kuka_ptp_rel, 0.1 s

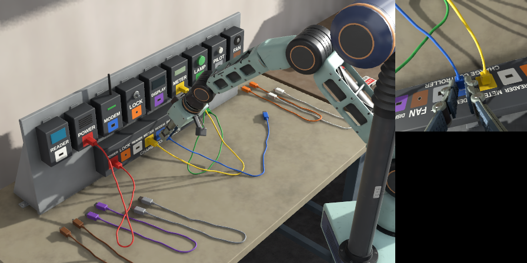R joints -52 43 -4 88 -12 16 20, 513 525 93, 43 37 -82, -65 76 0, 15. Torso joints 370. Base. Camera -1042 617 1209, 81 -10 -58, -12 -99 0

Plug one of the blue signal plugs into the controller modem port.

PTP_REL {A1 0.26, A2 0.50, A3 0.24, A4 -0.96, A5 0.05, A6 0.48, A7 -0.21}
GRIP(0.0)
